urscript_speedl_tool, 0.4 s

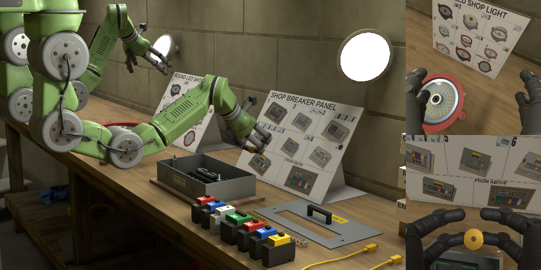R 161 404 1617, 52 73 43, 64 0 -77, 17, tips 18 -17 130, 18 16 131, -18 17 131, -18 -18 131. L -192 209 2021, 35 72 60, 86 0 -50, 126, tips 18 74 147, 18 -74 146, -18 -74 146, -18 74 147. Base. Camera 544, 0 22 98, 100 0 0

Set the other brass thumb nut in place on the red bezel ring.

speedl(in_tool([0.001, -0.002, 0.000, 0.00, 0.00, 0.00]), a=5) # right
rq_move(219) # right
set_thumb([0.000, 0.000, 0.000]) # right
set_index([0.000, 0.000, 0.000]) # right
set_middle([0.000, 0.000, -0.002]) # right
set_ring([0.000, 0.000, -0.002]) # right
speedl(in_tool([0.000, -0.003, 0.001, 0.00, 0.00, 0.00]), a=5) # left
rq_move(0) # left
set_thumb([0.000, 0.000, 0.000]) # left
set_index([0.000, 0.000, 0.000]) # left
set_middle([0.000, 0.000, 0.000]) # left
set_ring([0.000, 0.000, 0.000]) # left
set_base([-0.007, 0.037, 0.000])
